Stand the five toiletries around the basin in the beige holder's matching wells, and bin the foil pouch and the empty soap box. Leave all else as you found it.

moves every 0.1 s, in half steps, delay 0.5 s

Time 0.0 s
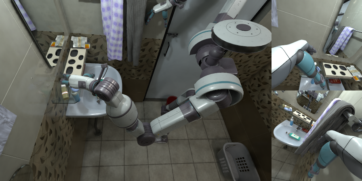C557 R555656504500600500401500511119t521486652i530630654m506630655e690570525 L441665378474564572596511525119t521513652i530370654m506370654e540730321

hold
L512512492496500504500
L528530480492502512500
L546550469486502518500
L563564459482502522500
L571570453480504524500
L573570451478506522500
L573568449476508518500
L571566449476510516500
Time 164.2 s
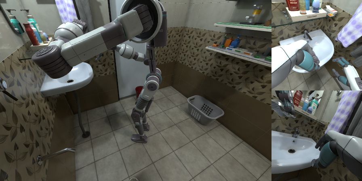C536 R376603545447583484416451523050t521523653i530593654m506593654e525623569 L381577503524577559592462512000t518457655i526436655m509444579e408549361

R430424471487522505500e393458528 L548582452494492493500m500501503
R433416468490522508500e392452519 L546580453495492498500m500501503
R439416466492522507500e394446516 L547582455494492499500
R440414467496522509500e393434524 L547584455494490499500m500500502
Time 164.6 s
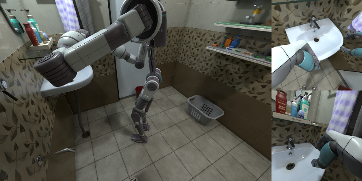C536 R359587538444580479421456543050t521523653i530593654m506593654e499622559 L393594490530576557587453517000t518457655i526436655m509444579e417551350

R438414472498524510500e394426527 L545584459495490502500
R425428486491526509500e398424513 L543586462494490504500
R413438498487528509500e402418513 L542586466496490505500
R406452514481528509500e411410523 L542588466495490506500
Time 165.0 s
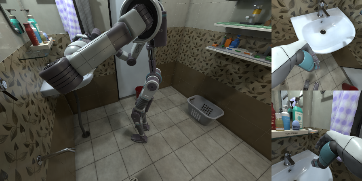C536 R343570532438576481431458559050t521523653i530593654m506593654e475612563 L403611480530578556583451524000t518455654i525435655m509445582e427554342

R401464525479526508500e420406527 L541588468494490508500
R400474536475526506500e433420507 L540590470495490511500t504489497
R400480542473524507500e442442474 L539590472494488513500t504488497i502510497m500500499
R401490545473524507500e449458453 L540590474494488513500t504487496i502511496m500500497
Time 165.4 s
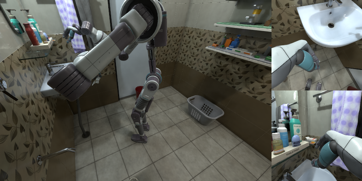C536 R328552527430570490447458573050t521523653i530593654m506593654e453595567 L413630471524580554582453532000t518455654i525434655m509445584e436559337

R401498545473524507500e451460447 L538592475496488514500t504486496i502512496
R401502545473522507500e451454447 L536592474495488515500t504487497m500499497
R401510545475518506500e454448451 L537592477494488517500t504486497
R409522536483512503500e460450458 L536592479495488515500t504485496i501514495
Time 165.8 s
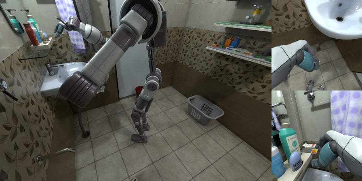C536 R306544534424565494466469589050t521523653i530593654m506593654e437578567 L421649464515584553582460540000t518455654i525435655m509445584e444567336

R419530523492508503500e465454465 L531590479495488515500m500500499
R435532512 L527584479493490515500
R454526505 L525574483494490513500
R477514503 L517558488496492509500t505487497i502514496e523534521
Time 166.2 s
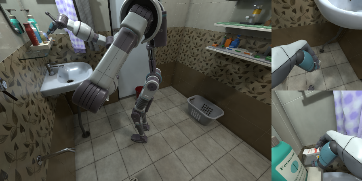C536 R284543543420560494483487598050t521523653i530593654m506593654e426567556 L428669459501586551582470548000t518454654i526434656m509444580e453578338

L510544492497494507500t506486496e511524518
L503524497t505487497
Lt505489497i501510497
L498500499t505490498i501508498m500500502
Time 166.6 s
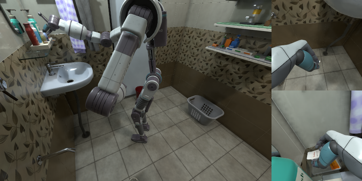C536 R268549548419559495488492599050t521523653i530593654m506593654e420558549 L434688454488588547581481556000t517454654i525433656m509444579e461589343

R498502499 Lm500501503
Lm500501503
Lm500501503
hold
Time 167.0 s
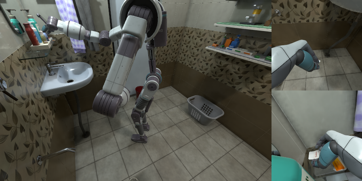C536 R266550548419559495488492599050t521523653i530593654m506593654e420558549 L436696453483588545580485559000t516455654i525435655m509444579e463592346

hold
hold
hold
hold
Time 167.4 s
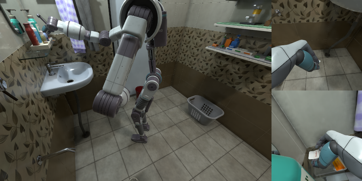C536 R266550548419558495488492599050t521523653i530593654m506593654e420558549 L436696452483588545580485559000t517456655i525435655m509446583e463592345

hold
R500508500
R500518500 Li501508498
R500522500
R501520498
R501514498
R500510500
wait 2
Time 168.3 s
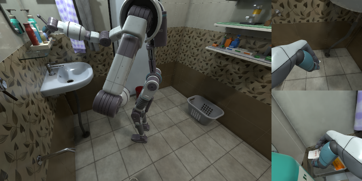C536 R266552548419559495488492599050t521523653i530593654m506593654e420559549 L436696452483588545580485559000t517456655i525435655m509446584e463592345

R504506502
R509506504
R512506508
R514504508m498500501
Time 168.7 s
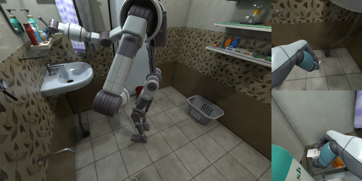C536 R266554548419558495488492599050t521523653i530593654m507593654e421560548 L436696452483588545580485559000t517456655i525435655m509446584e463592346

R514504508
R514504508
R514506508
R516506509
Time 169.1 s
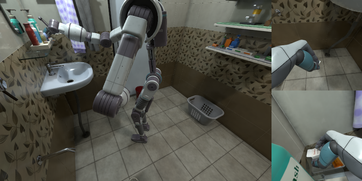C536 R267554548419558495488491599050t521523653i530593654m507593654e422562550 L436696452483588545580485559000t517456655i525435655m509446584e463592346

R516506509
R516506509m499501500
R514506508
R514504508
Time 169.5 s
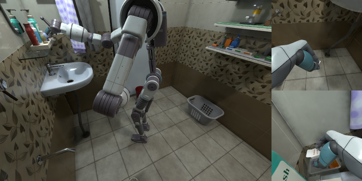C536 R271554550419558495488491599049t521523653i530593654m506593654e424565552 L436696452483588545580485559000t518456655i525435655m509446584e463592345

R514504508m499502501
R516506509
R516506509
R514506508
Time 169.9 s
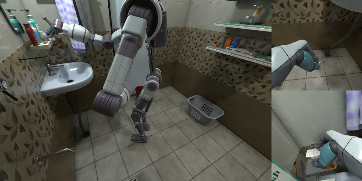C536 R274554551419558495488491599049t521523653i530593654m506593654e426568554 L436696452483588545580485559000t518456655i525435655m509446584e463592345

hold
R501506503
Rm499500500
hold
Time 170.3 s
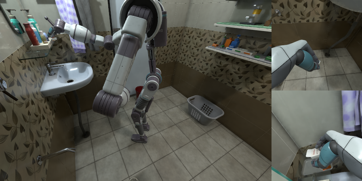C536 R278554553419558495488492599050t521523653i530593654m506594655e428571557 L436696452483588545580485559000t518455655i525435655m509446584e463592345

hold
hold
hold
hold
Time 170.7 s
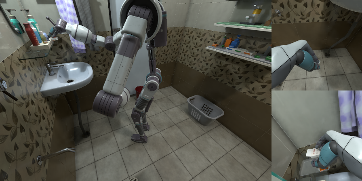C536 R279554554419558495488492599050t521523653i530593654m506594655e429571557 L436696452483588545580485559000t518455655i525435655m509446584e463592346

Rm499499500
hold
hold
hold
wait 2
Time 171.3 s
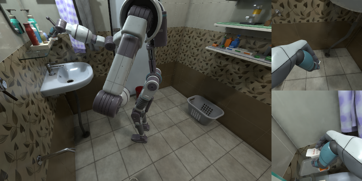C536 R279554554419558495488492599050t521523653i530593654m506594655e429571557 L436696452483588545580485559000t518455655i525434655m509446584e463592346

hold
hold
Rm499499500
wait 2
R505488498504500495500m500498500
R512474497512500492500
R520466494522500490500m500499500
R526474492530500487500m500501500
R528482491535498485500
R527484493537498486500e502488525
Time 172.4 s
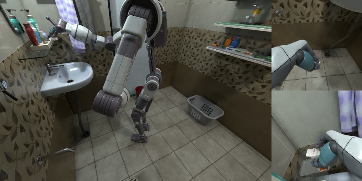C536 R279554554419559495488491599050t521523653i530593654m506593654e429571557 L436696452483588545580485559000t518455655i525434655m509446584e463592345

R525488494536500488500e502488525
R523492497536500488500
R521498496536498488500
R521498498537496490500
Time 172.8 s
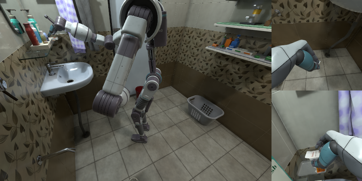C536 R284548553424565507486474596049t521523653i530593654m505593655e428569560 L436696452483588545580485559000t518455655i525434655m509446584e463592345

R518502499536496492500
R517508501536496494500e514500533
R514512502537496495500e517500536
R513516506537494497500e518502537
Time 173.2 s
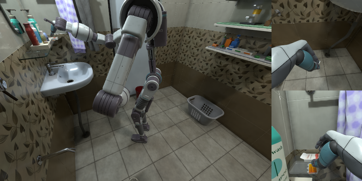C536 R290545553430567525482450585050t521523653i530593654m505593655e429567565 L436696452483588545580485559000t518455655i525434655m509446584e463592346

R509524509536494499500e523506537
R508528510537492501500e525506538
R504534511537490501500e527508538
R502538516536490503500e527506538
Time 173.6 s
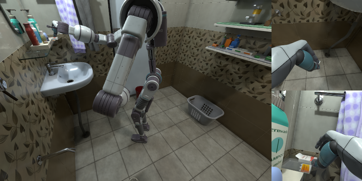C536 R294545553432561541477429567050t521523653i530593654m505593655e432567572 L436696452483588545580485559000t518455655i525434655m509446584e463592345

R497544516532490506500e525506533
R493544515528490506500e520504524
R489546510516492503500e509508509
R485542504505496502500e501508494
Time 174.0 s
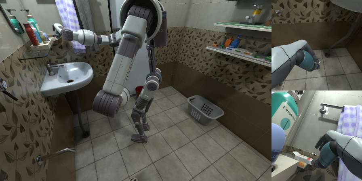C536 R296550556430548554474414543050t521523653i530593654m505593655e437568580 L436696452483588545580485559000t519455655i525434655m509446584e463592345

R489528500
hold
R500500500
hold
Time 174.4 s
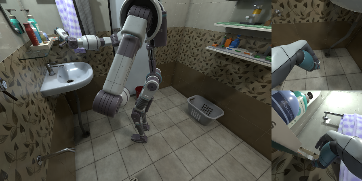C536 R295558559425532558475405520050t521523653i530593654m505593655e441570585 L436696453483588545580485559000t519455655i525434655m509446584e463592345

hold
hold
hold
hold
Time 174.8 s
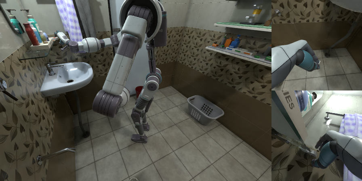C536 R293562559424531558476405519050t521523653i530593654m505593655e441570584 L436696452483588545580485559000t518455655i525434655m509446584e463592345

hold
hold
hold
R488500508t500502500i500498500m500497500
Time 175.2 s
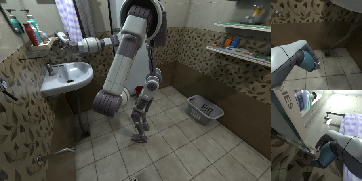C536 R293562559424531558476405519050t521523653i530593654m505593655e441570584 L436696452483588545580485559000t519455655i525434655m509446584e463592346

R475500517t500505500i500496500m500495500
R470498522m500495500
R470500522t500504500i500496500m500495500
R477498518t500504500i500496500m500495500
R483498514t500504500i500496500m500495500
Rt500504500i500496500m500495500
R497500501t500504500i500496500m500495500
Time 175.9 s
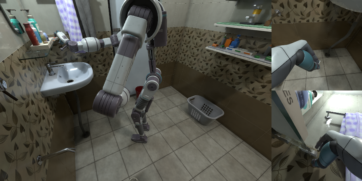C536 R290562562424531558476405519044t521526653i530591654m505589655e439569582 L436696452483588545580485559000t519455655i525434655m509446584e463592346

Rt500504500i500496500m500495500
Rt500504500i500496500m500495500
Rt500504500i500496500m500495500
Rt500505500i500496500m500495500
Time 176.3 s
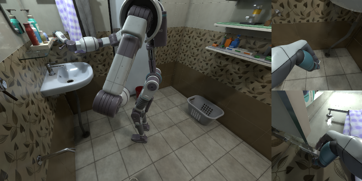C536 R285562565424531558476405519034t521530653i530586654m505583655e437568581 L436696452483588545580485559000t519455655i525434655m509446584e463592346

Rt500505500i500496500m500495500
Rt500505500i500496500m500494500
Rt500501499i500499500m500499499
Rt500504498i500498499m500499498
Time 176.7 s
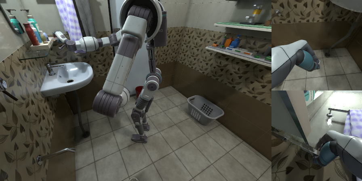C536 R285562565424531558476405519023t522535653i530581654m506577655e437568581 L436696452483588545580485559000t519455655i525434655m509446584e463592346

Rt500506498i500497499m501498498
hold
hold
hold
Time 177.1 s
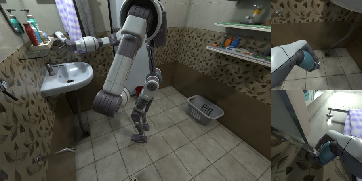C536 R285562565424531558476405519016t522539654i530578655m505573656e437568581 L436696452483588545580485559000t519455655i525434655m509446584e463592346

Rt500504499
hold
hold
hold
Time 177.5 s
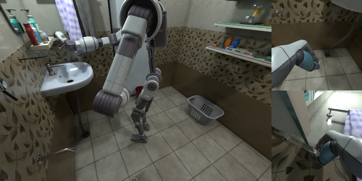C536 R285562565424531558476405519015t522540653i530578655m506574654e437568581 L436696452483588545580485559000t519455655i525434655m509446584e463592346

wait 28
R509474500t500503500i500496499
R521446496501500498500e507484529
R542438480500502496500e509486528
R558452458497506492500t500504499m500497499e512500517
R568464441498506490500e510510507
R572472438498508490500i500497499e508514501
